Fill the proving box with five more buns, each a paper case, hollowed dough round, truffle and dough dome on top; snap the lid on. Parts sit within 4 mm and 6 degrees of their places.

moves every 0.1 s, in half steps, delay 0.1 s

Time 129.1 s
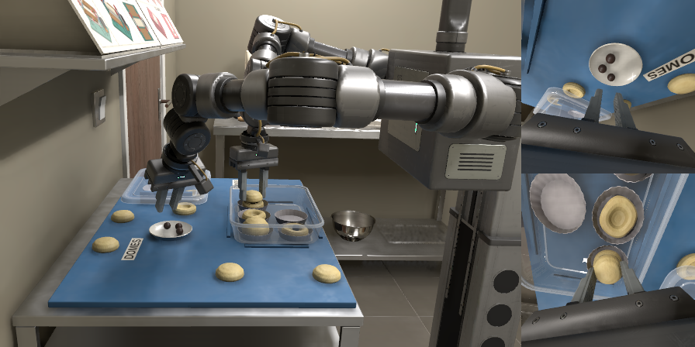C516 R498597526500600500412500453043e505501581 L451592490472588540418500442022e515519421

hold
hold
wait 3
R500484500 L500526500
R500468500 L500550500500500500497
R496452498498502499500e511462505 L500558500
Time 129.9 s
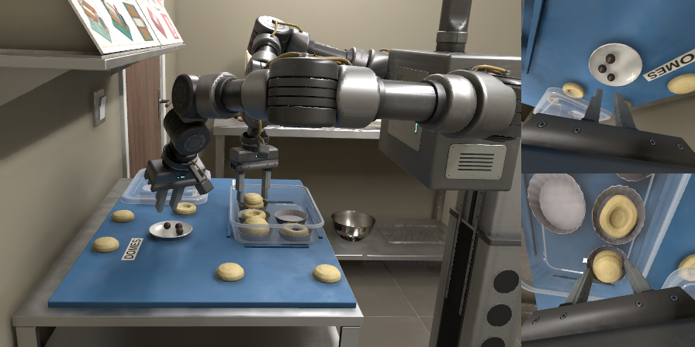C516 R498597526500600500412500453057e505501581 L451593490472587540418500442022e515520422

R491452496496506498500 L498540499
R478464491493512497500 L500520500500500500497
R466484488491516496503 L502508501
R452496484487522494500 L499500502500500500497
R447500481485524495500 L500500500
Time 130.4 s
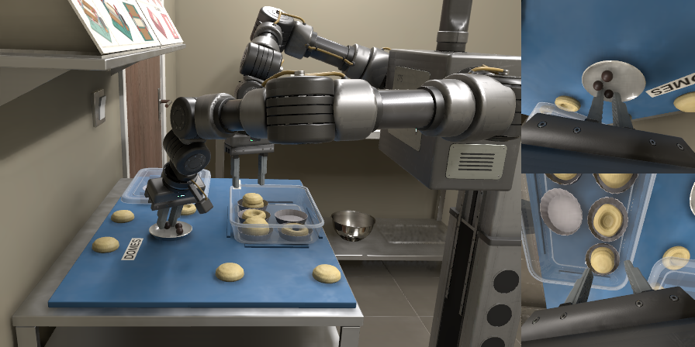C516 R494588525502600496409500459057e506496583 L451601490472588540418500442016e515526422

R444498478483526494500
R444498478482526496500
R446498478484526497500
R443498479483526498500
R443498479483526498500
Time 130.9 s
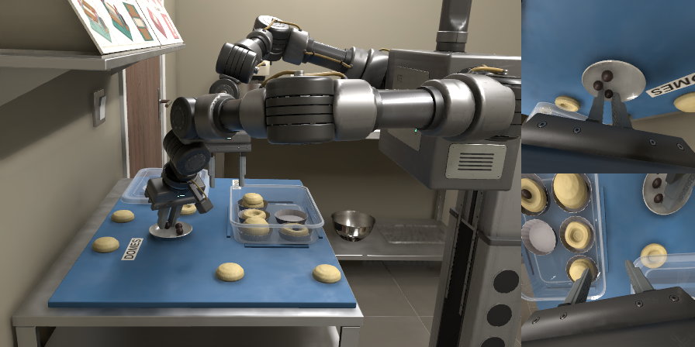C516 R481588520504598482402500479060e504502585 L451601490472588540418500442014e515526422

R443500479483526498500 L500498500
R442500478483526498500 L500484500
R442502478484526501500 L504466502
R442502478483526503500 L519444507
R443504479483526503500 L540436515e510458478
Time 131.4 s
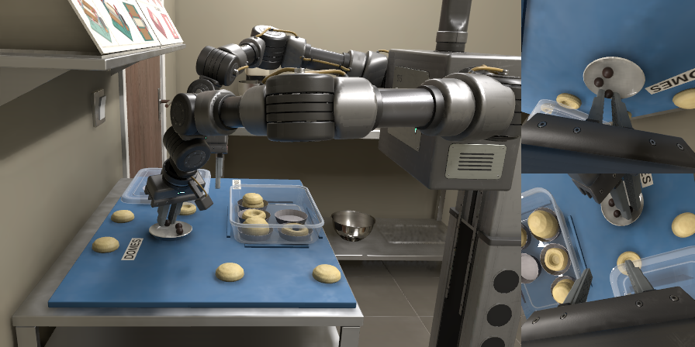C516 R466588514500595468400501501060e503508585 L451599490472588540418500442014e515524422

R443504479483524503500 L566442525e514456476
R443504479483524503500 L588458534e514468476
R441504480483526503500 L604478537500500500500
R438502481482528505500 L607486541
R441504480484526506500 L610498540
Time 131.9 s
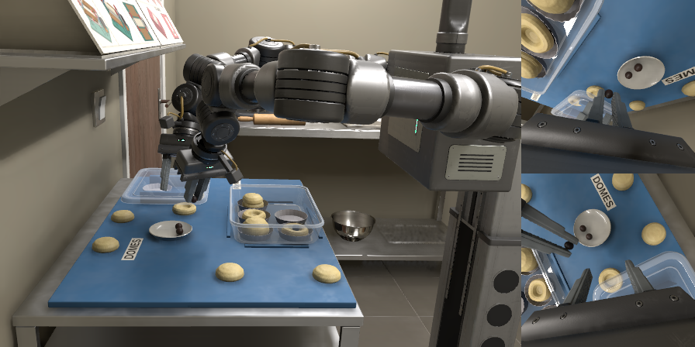C516 R452589510491590456403501522060e502515584 L467587496472587540419500442014e518516416

R441504480483526507500 L607500541
R440502482483526507500 L603502539e494490517
R440504482485526508500 L594502536
R438502481485526508500 L569512527
R440504482485526508500 L543526516
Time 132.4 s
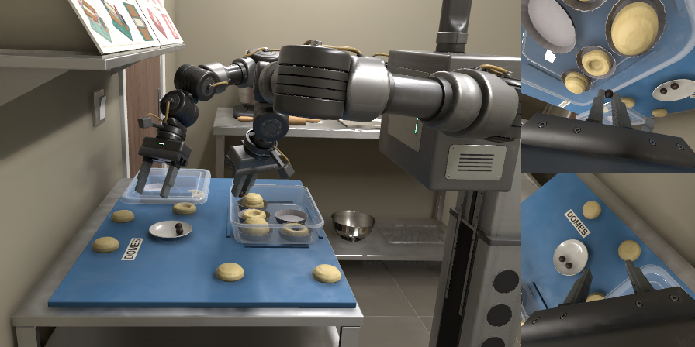C516 R438590505476582449410500543060e501522581 L492587505471587540419500442014e518515418

R440504482487526509500 L520542505
R446504483489522510500 L506550501
R458502486489518508500 L502546501
R472500493493512505500 L500534500500498500507
L500518500
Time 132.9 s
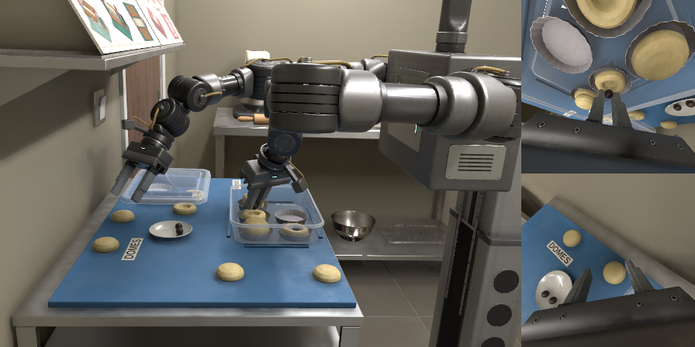C516 R424591501460575446420500560060e502528575 L498596507472587540418500442014e516522420

R496498500499502502500
hold
hold
hold
hold
hold
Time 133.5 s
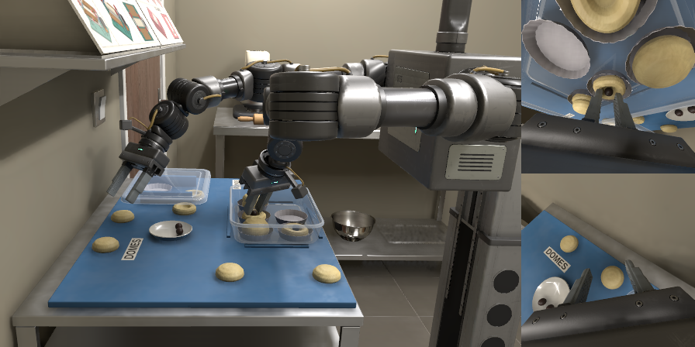C516 R423591501458573446421500562060e502529574 L498598507472587539419500441021e516524420

hold
hold
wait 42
R500520500 L500484500
R500540500 L499466497500502500500
R502554501 L498450481496504498500
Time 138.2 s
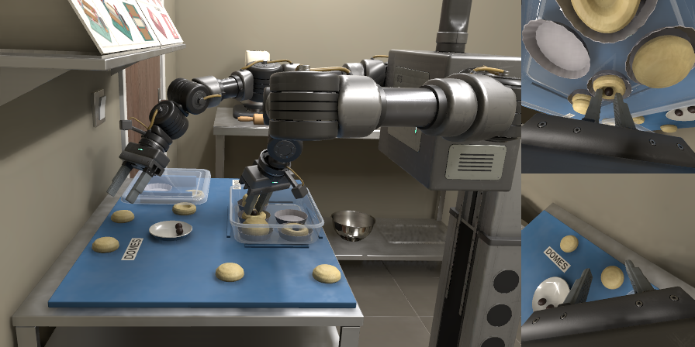C516 R422592501458573446421500562060e502530574 L498597507472587539419500441021e516523420

R499550502 L496446458492508494538e518444473
R500538500 L492460425486514491500e528448456
R501522498500500500483 L488480401481518489500e533462445
R501510498 L487498385477522487500e534478443
R500504500 L485502379477522487500e533480449
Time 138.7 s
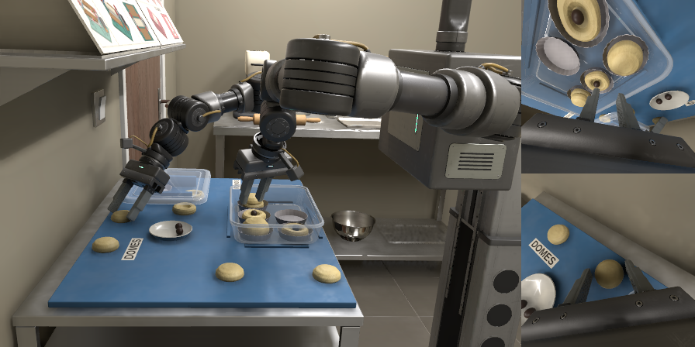C516 R423602501458573446421500562060e503536572 L496588494479592534414500449038e521512411

L485502379475522488500e529480458
L485502379475522488500e526476470
L486502378474522490500e521474479
L483504379473522491500e519460487
L483512383475522492500e514464494
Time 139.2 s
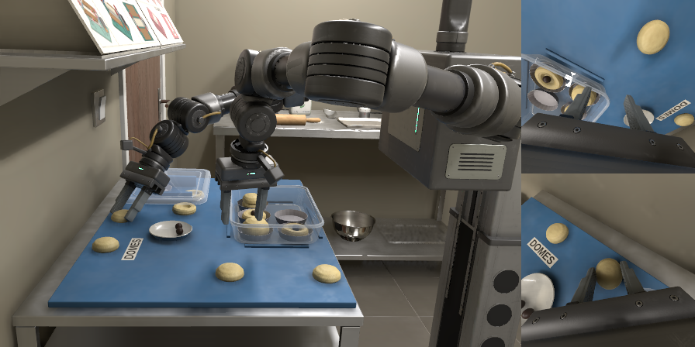C516 R423603501458573446421500562043e503537572 L493588465494598518406500466059e528507402

R502498501 L484520390477520493500
R502482501 L489520417482516496500
R504464500 L493514446486510498500e501490503
R521442499 L497506474e499488506
R543434503 L498500490
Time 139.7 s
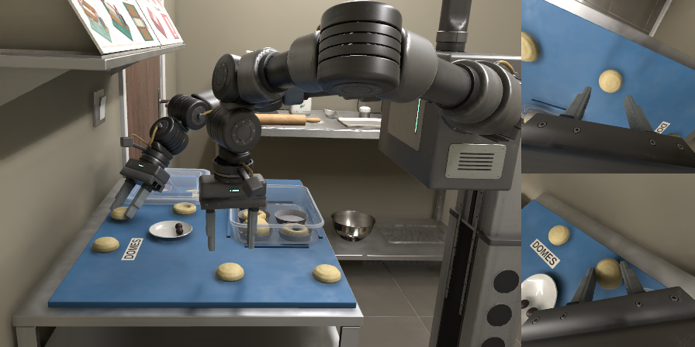C516 R423600501458573446421500562043e502535573 L489592442500600502402501480059e530503400

R574442507
R599462506
R615480505
R620484505
R622488505
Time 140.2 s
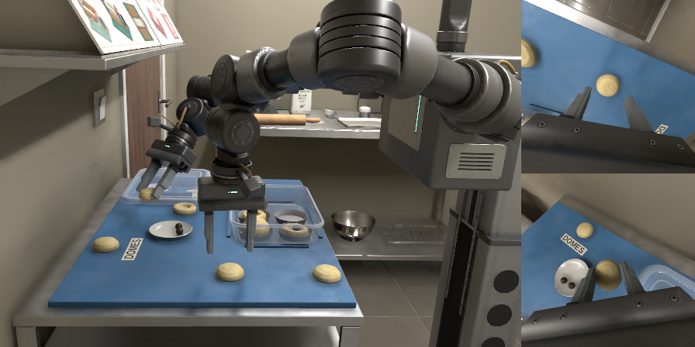C516 R441588502458573447421500562043e501527591 L489592441500600500402500480059e530502401

R622490505
R622494505e501488530
R620498505e500488518
R620500505e499488506
R621502503e501484494
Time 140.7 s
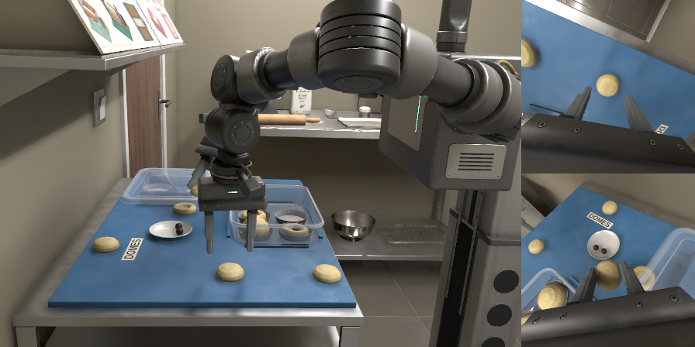C516 R470586503457573446421500562043e503525602 L489592441500600500402500480059e530502401

R614502504e497486483
R603504503e496484471
R579512502e495494473
R550526502e497508479
R521534501
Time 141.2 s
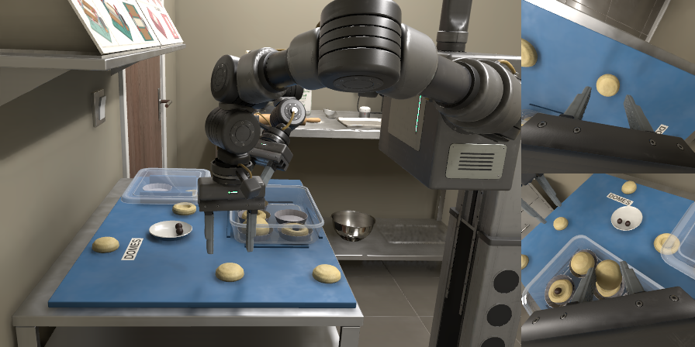C516 R495587504458573446421500562043e502522598 L489592441500600500402500480059e530502401

R508550502
R500542500
R500534500500498500514
hold
R502506501500500500500
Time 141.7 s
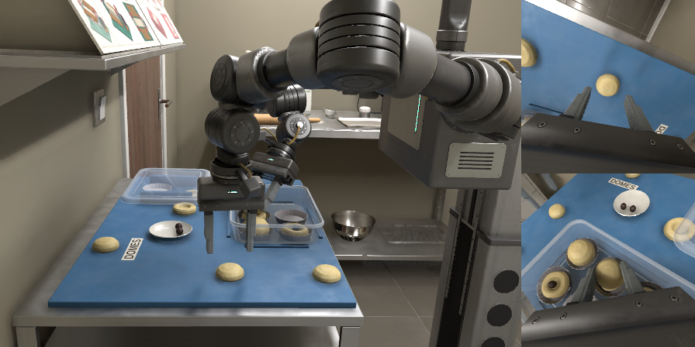C516 R498595504458573446421500561043e502530598 L489592441500600500402500480059e530501401

hold
hold
R500500500
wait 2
R500484500 L502520501
R500468500 L502540501
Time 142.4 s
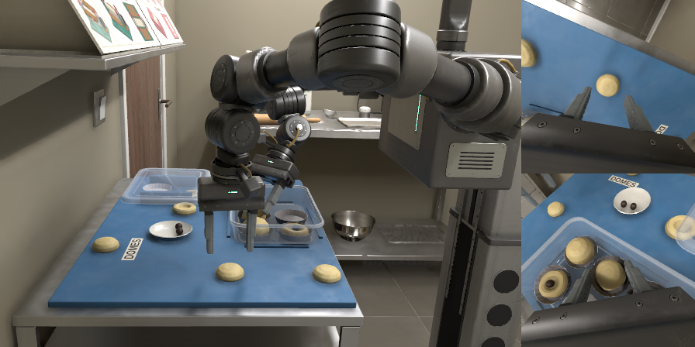C516 R498596504458573446421500561057e502531598 L489592441500600500402500480059e530501401

R499452502 L501554498
R495454506501502498500 L499552497
R482466524504506497500 L500540500
R466484548506514496483 L502526501500500500484
R450498576508520493500
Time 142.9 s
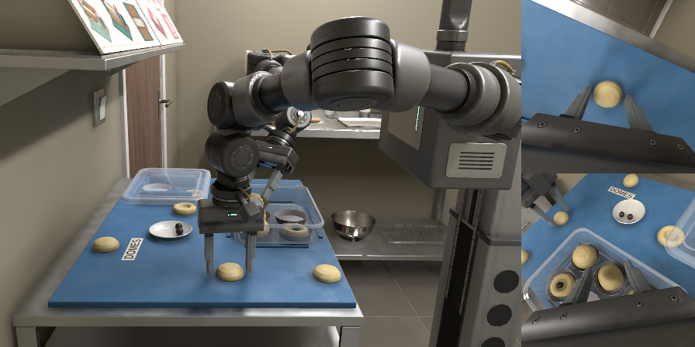C516 R497587506458574447422500562057e502522598 L489603440500600500402500480059e528508401

R437500594510526489500e513472560 L499502502
R429502606512528488500e517474566
R427500605512528488500e519476562
R430500604511528487500e520484561
R429500606511530487500e520482554
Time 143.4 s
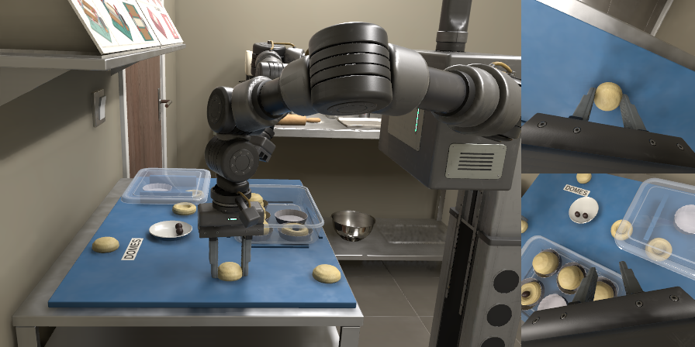C516 R482587527455581462436500577040e505517612 L489604441500600500402500480044e528509401

R432504605509530486500
R432506605509528486500 L500498500
R430506604509528486500 L500482500
R430508604507528486500 L503464504
R432510605508530484500 L511440514e507458503
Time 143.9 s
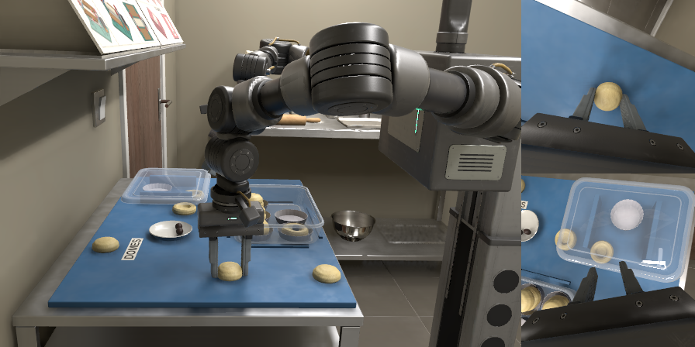C516 R465588553458588479456500590040e510515624 L489603441500600500402500480044e528509401

R432510605506530483500 L523428531e507450508
R433508603505528485500 L538436554e504452515
R434510606504530487500 L552454572e498452528
R437508598504528487500 L558474581e490456540
R441508589504526487500 L559486584e482468547
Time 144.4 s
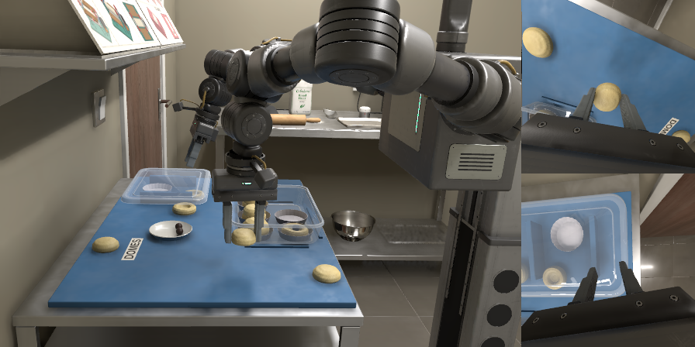C516 R449591578467594492479501598040e511515627 L496589450500600500402500480043e530499403

R454506567503518490500 L561496585e476482550
R468504542501512494500 L561500585
R485502522 L562500588
L562500588
R500500500502500501500 L558498581500500500500
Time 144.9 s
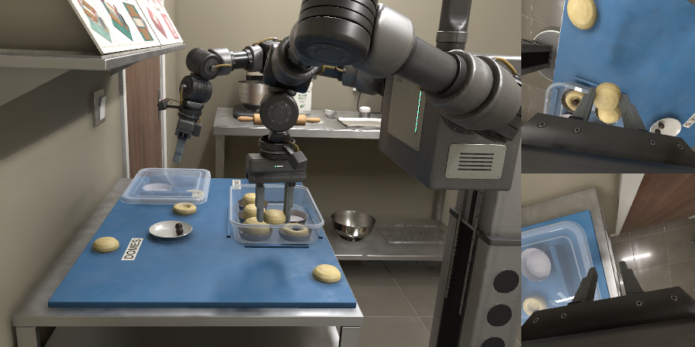C516 R439592593475597498494501600040e509515623 L510588470500600500402500480043e524493416

L551500574
L537510553
L525522532
L511536514
L505544504
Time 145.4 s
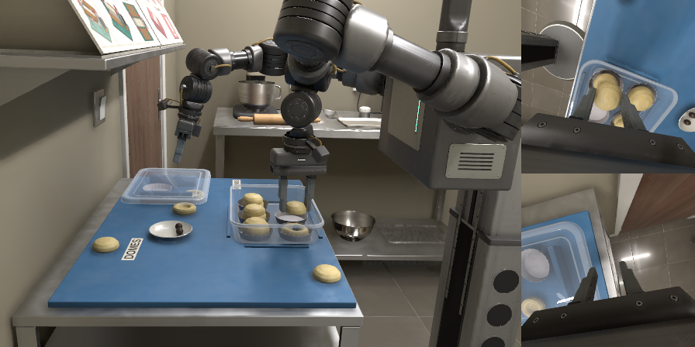C516 R439592593474597498494500600040e509515622 L521589486500600500402500480043e518494431

L500542500
L501534498500500500514e491522505
L500518500
hold
hold
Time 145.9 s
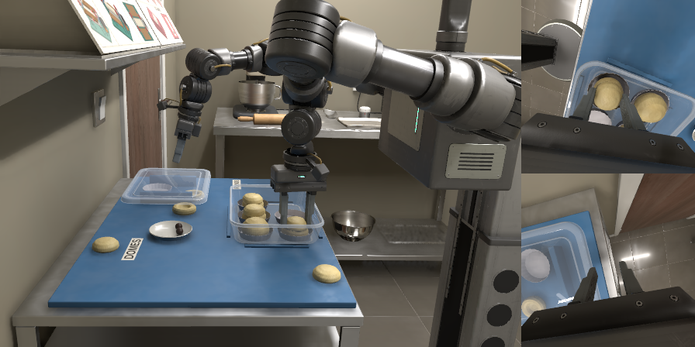C516 R439592593474597498494500600040e509515622 L522598486500600500402500480044e515500433

hold
hold
L500484500
L500468500
L496452500500504500500
L490452502500508500500
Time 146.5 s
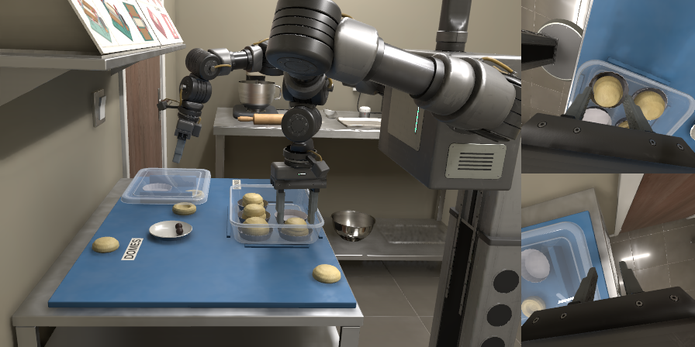C516 R439592593474597498494500600040e509515622 L522595486500600500402500480057e516498433

L472466507498518499500
L457484510496526498483
L445496513494534499500
L438500513493538501500
L438500514493542501500e494492539
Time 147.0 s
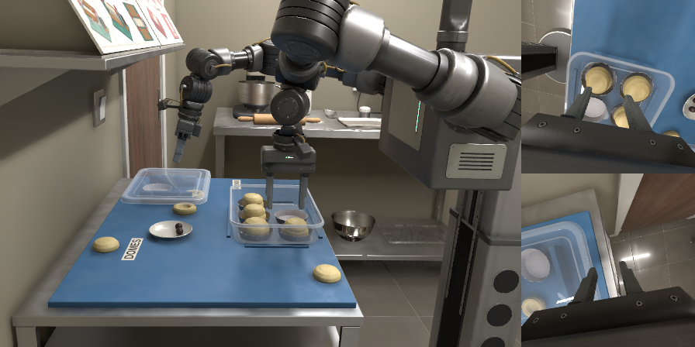C516 R439592593474597499494500600040e509515622 L514588488500600498400500496057e517493434

L435500515493542501500e495492542
L437498516495542502500e495492542
L435500515494542504500
L435498515494542504500
L435500515494542504500
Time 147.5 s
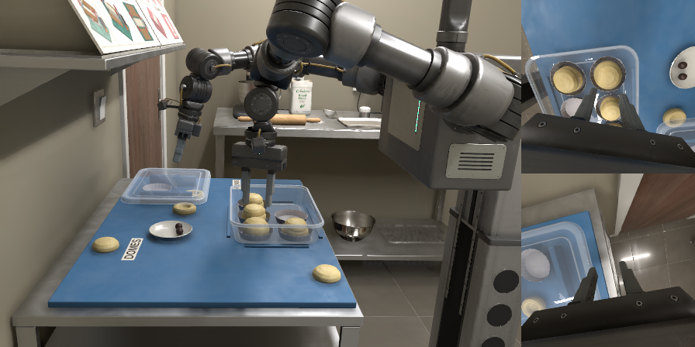C516 R439592593474597498494500600040e509515622 L499588492498600493405500531040e516492444

L435498515496542505500
L435498515496542505500
L435498515496542505500
L435500515496542505500
L435500515495542506500
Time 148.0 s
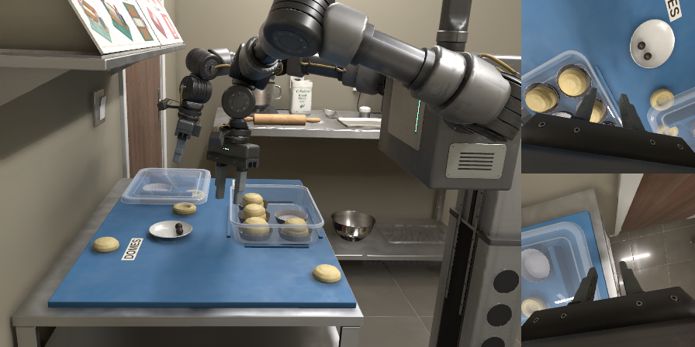C516 R439592593474597499494500600040e509515622 L483588496492599490421500562040e515492454

L432500516495542506500e502500543
L434500517497542507500
L434502517497542507500
L434506517497542507500e495524529
L434510517497542505500e491534527
